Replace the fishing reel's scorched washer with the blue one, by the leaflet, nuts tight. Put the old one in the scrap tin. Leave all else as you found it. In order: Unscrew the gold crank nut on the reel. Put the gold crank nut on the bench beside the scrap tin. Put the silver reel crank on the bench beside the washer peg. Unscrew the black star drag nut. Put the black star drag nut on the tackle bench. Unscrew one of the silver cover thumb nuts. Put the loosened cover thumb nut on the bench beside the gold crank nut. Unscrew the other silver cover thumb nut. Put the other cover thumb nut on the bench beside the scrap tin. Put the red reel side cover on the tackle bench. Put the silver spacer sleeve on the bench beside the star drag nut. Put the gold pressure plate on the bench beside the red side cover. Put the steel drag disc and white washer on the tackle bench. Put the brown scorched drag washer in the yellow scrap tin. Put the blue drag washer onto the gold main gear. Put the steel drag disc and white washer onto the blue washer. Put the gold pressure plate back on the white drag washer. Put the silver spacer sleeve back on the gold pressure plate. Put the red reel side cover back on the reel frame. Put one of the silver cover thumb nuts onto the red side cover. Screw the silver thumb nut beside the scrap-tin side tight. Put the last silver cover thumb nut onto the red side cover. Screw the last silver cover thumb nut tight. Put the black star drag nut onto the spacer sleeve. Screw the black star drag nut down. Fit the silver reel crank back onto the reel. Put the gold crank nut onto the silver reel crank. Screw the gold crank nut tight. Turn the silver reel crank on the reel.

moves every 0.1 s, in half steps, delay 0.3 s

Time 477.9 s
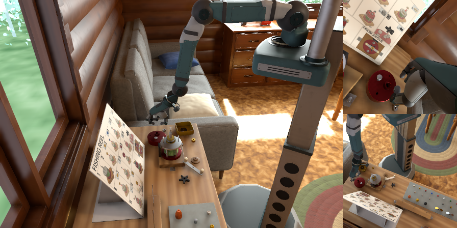C533 R477689519500600500400500509016t517525606i517568608m506543574e529552518

Rt500470515i503529512m498544546
Rt498471506i505522504m499557535
Rt498482500m500542514
Rt498491499i502506499m500523501
Rm500510500
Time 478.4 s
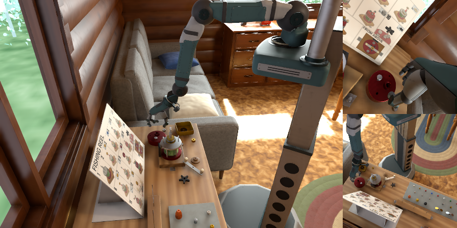C533 R477689519500600500400500509054t518507623i517592625m504558611e529552518

Rm500506500
Ri500501500
R500502500t500512501i500484501m500488500
R499504498t500517501i500484501m500488500
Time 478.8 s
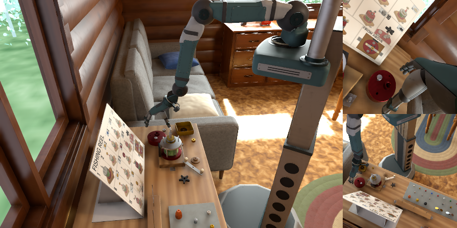C533 R477689519500600500400500509096t515488623i521605624m504604625e529552518

R499506498t500515501i500488500m500488500
R499508498t500513500i500489500m500488500
R499508498t500514500i500488500m500488500
R499508498t500513500i500488500m500488500
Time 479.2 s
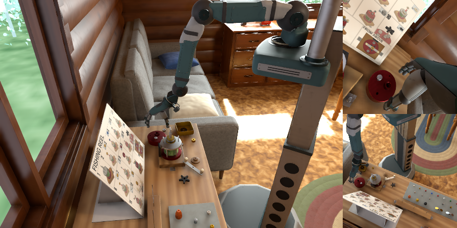C533 R477690518500600500400500509081t515498624i521592626m504596625e529552518

R499508498t500511500i500489500m500488500
R499508498t500503500i500495500m500489500
R499508498500498500500t500502500i500496500m500495500
R499508498t500502500m500497500
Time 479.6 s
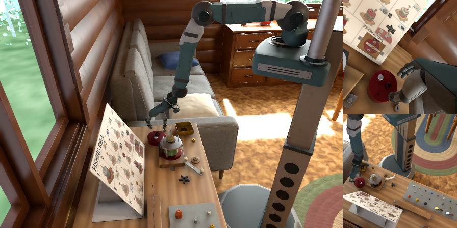C533 R477691518500600500400500509050t515515624i521578625m504582625e529554518

R499508498t500501500i500497500
R499506498t500506499i500496499m500497499
R499506498t500502500i500501500m500499500
R499508498i500502500
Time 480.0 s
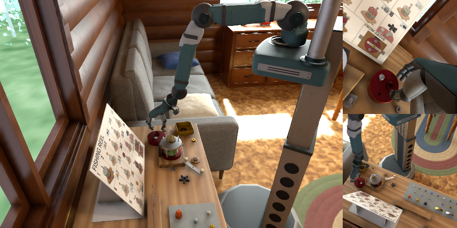C533 R476693518500600500400500508037t515520624i521571626m504572625e529556517

R499508498m500501500
R500508500
R499508498
R499508498
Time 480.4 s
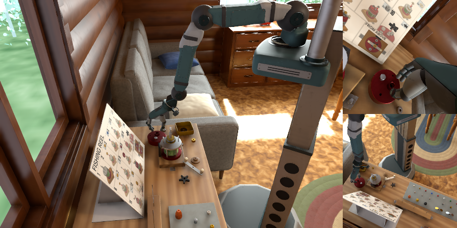C533 R476694517500600500400500508033t515523624i521571625m504571625e529557517

R497508500
R497510500
R499514498
R499518498
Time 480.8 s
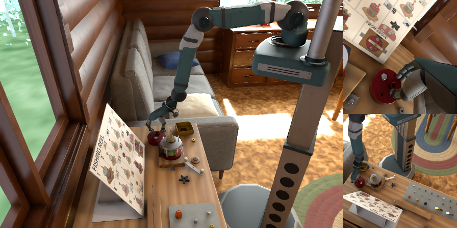C533 R476696517500600500400500508034t515522624i521571625m504571625e529559517

R500516500
hold
hold
Rt500506500i500495500m500495500
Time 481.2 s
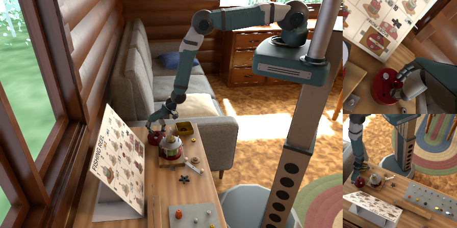C533 R475699517500600500400500508034t515522624i521571625m504571625e529562517

Rt500512500i500488500m500489500
Rt500507500i500494500m500495500
Rt501509498i500497499m500500499
Rt501516495i500494497m500500499
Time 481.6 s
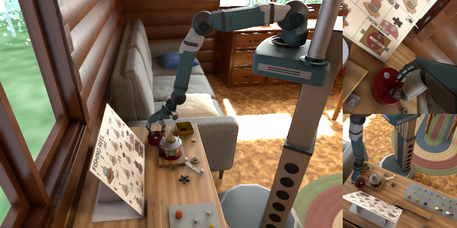C533 R475700517500600500400500508029t515524625i521568625m504568625e529563517

Rt502520493i499489496m500496498
Ri499488496
Rt502519494i499484495m500494498
hold
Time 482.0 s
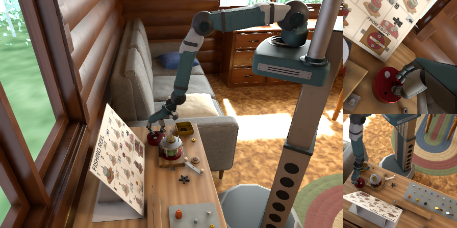C533 R475700517500600500400500508019t515531624i521566625m504565624e529563517

hold
R500498500
R500494500
R500482500
R500468500
R500440500
R500416500t502516495i500487496m500497499
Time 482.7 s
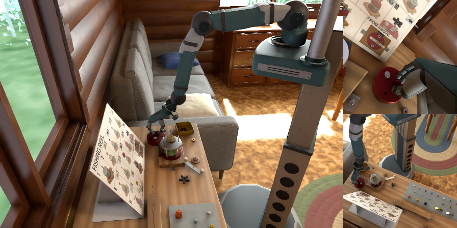C533 R475700517500600499400500508018t515531624i521565625m504563624e529562517

R498396501t503518494i500486495m500496499
R500388500t503519494i499485495
R502384499
R503388495502498499500
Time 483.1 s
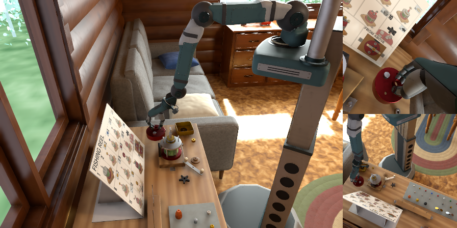C533 R475688517500600500400500508018t515531624i521565625m504563624e529551517

R511402481502496499500
R519420465500492500500
R532446440499488498500
R542468421499484498500
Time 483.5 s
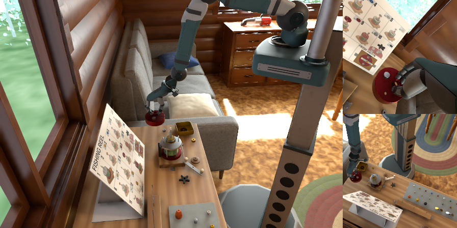C533 R476665516499600500400499507018t515531624i521565625m504562624e533529516

R551484407499480498500
R553492403500478500500
R550496408500478500500
R543500418500482500500
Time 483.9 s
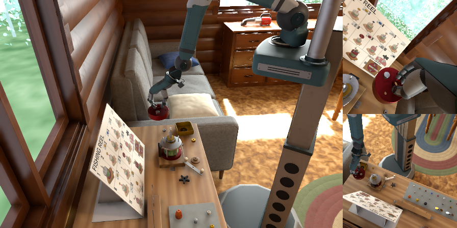C533 R482653506500600500400500499018t515531624i521565625m504562624e538517510

R528510442499488498500
R517520466499492498500
R508514484
hold
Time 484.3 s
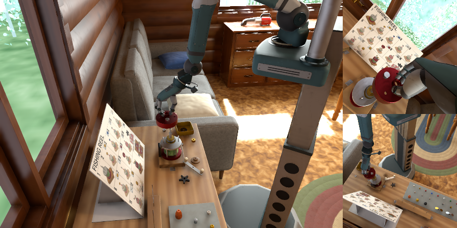C533 R492652488499600500401499484018t515531624i521565625m504562624e540514499

hold
R502500499
hold
hold
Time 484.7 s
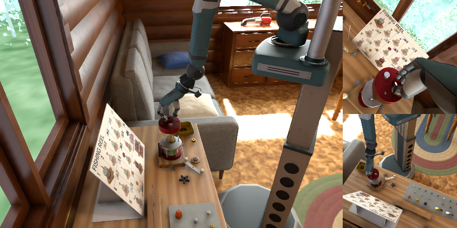C533 R494655483500600500402500481018t515531624i521565625m504562624e539516496

hold
hold
hold
R503512500496506498500
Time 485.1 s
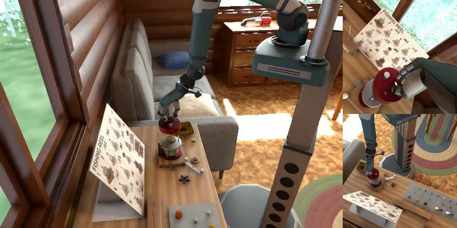C533 R494655483500600500402500481018t515531624i521565625m504562624e539516496

R504528502493510498500
R504544502493508498500
R501550502497504500500
R501554502
R500550500
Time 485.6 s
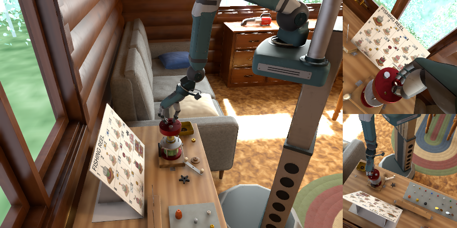C533 R495659483501600497401501485018t515531624i521565625m504562624e538519496

R500536500
R502522499
R500514500
R503518500
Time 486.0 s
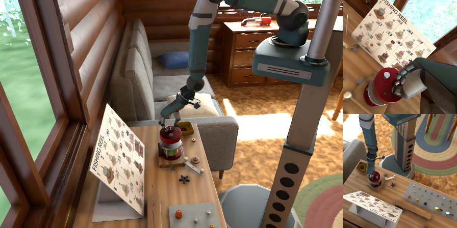C533 R495669483501600496401501486018t515531624i521565625m504562624e534529495

R503524500
R503530500t502520493i500487496
R501538502
R503544500500500497500
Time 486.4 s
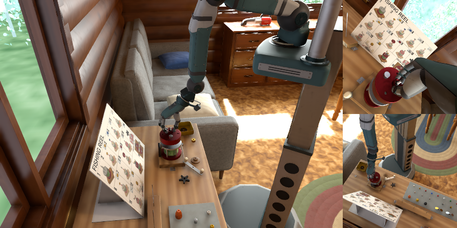C533 R494671483501600496401500486018t515531624i521565625m504562624e533531495

R503544500
hold
R503544500
hold
